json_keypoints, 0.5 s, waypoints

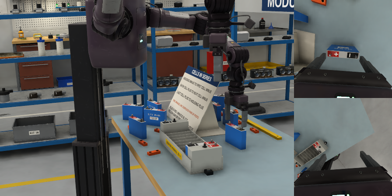R 454 -380 417, 0 0 -100, 0 -100 0, 110. L 506 132 113, 0 0 -100, 58 -82 0, 110. Base. Camera 507 -1556 638, -22 95 -24, 98 22 -3
{"right": {"points": [454.3, -380.4, 536.7, 454.0, -315.4, 416.7, 454.0, -445.4, 416.7]}, "left": {"points": [505.9, 132.1, 233.0, 543.4, 78.9, 113.1, 468.5, 185.1, 113.0]}, "base": [0.0, 0.0, 0.000]}

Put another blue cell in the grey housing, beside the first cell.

{"right": {"points": [454.2, -380.6, 536.6, 453.9, -315.5, 416.7, 453.9, -445.5, 416.6]}, "left": {"points": [505.6, 132.0, 217.6, 543.4, 78.8, 97.7, 468.5, 185.0, 97.4]}, "base": [-0.1, -0.1, 0.000]}
